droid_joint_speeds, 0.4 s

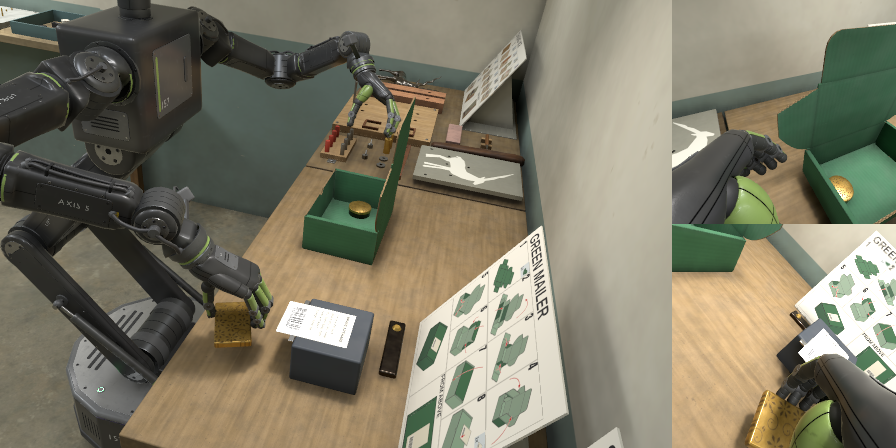R joints 47 95 -62 113 88 -36 0, 410 -416 881, 1 2 -100, 95 31 2, 53, tips 15 6 124, 21 73 125, 4 75 125, -13 77 122, -27 88 110. L joints 43 51 -24 106 78 -72 38, 508 201 991, -9 -57 -82, -99 14 1, 80, tips 15 1 124, 21 -94 125, 4 -94 125, -12 -94 122, -27 -96 107. Torso joints 382. Base. Camera 665 -1061 1507, -14 83 -54, 97 23 10

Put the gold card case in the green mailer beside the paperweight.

[0.21, -0.29, 0.39, 0.34, -0.53, -0.73, 0.99, 0.60, -0.003, 0.000, 0.000, 0.000, 0.000, 0.000, 0.000, 0.000, 0.000, 0.000, 0.000, 0.000, 0.000, 0.000, 0.000, 0.00, 0.00, 0.00, -0.01, 0.00, 0.00, 0.00, 0.17, 0.000, 0.000, 0.000, 0.000, 0.000, 0.000, 0.000, 0.000, 0.000, 0.000, 0.000, 0.000, 0.000, 0.000, 0.000, 0.000, 0.000, 0.000, 0.000]
